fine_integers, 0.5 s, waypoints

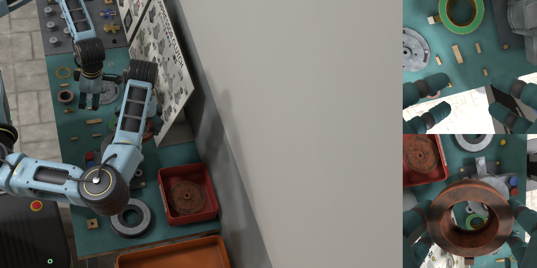R 441 -149 281, -1 0 -100, -96 27 1, 79, tips 19 -48 131, 19 48 131, -19 48 131, -19 -48 132. L 365 51 166, 0 1 -100, -41 -91 -1, 40, tips 19 28 113, 19 -28 112, -19 -28 113, -19 29 113. Base. Camera 135 -960 1553, 30 48 -82, 93 -35 13
44081,-14898,28093,18965,-24967,-73,7932,1911,-4752,13059,1857,4800,13127,-1857,4768,13125,-1857,-4804,13154,36459,5059,16567,-30680,6493,29,4019,1857,2839,11259,1857,-2800,11223,-1857,-2838,11257,-1857,2868,11284,0,0,0

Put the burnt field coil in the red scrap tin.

52042,-22291,21050,14138,-28059,-6,6452,1849,-944,12395,1857,-719,11574,-1857,-724,11620,-1857,723,11616,38100,-6985,21471,-30144,8845,63,4001,1857,2850,11252,1857,-2802,11213,-1857,-2869,11269,-1857,2936,11243,-7,8,1
